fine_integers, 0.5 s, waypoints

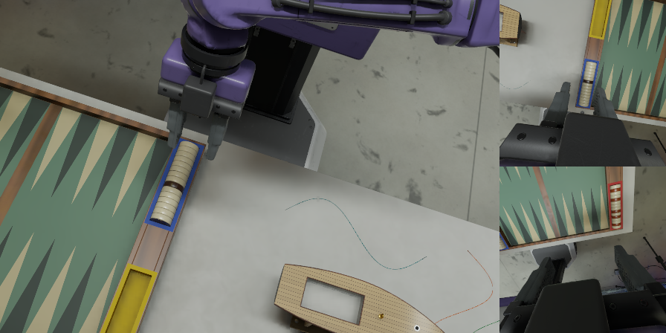R 422 -408 273, 0 0 -100, 0 -100 0, 94. L 448 -46 190, 36 1 -93, 1 -100 -1, 39. Camera 710 18 754, -41 2 -91, -28 95 14
42198,-40825,27301,-31410,14,5,9400,44771,-4634,19003,-30781,-86,-5726,3857

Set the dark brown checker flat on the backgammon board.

42183,-40813,27310,-31412,14,1,9400,45888,-6965,7486,-29086,-94,-11865,3857
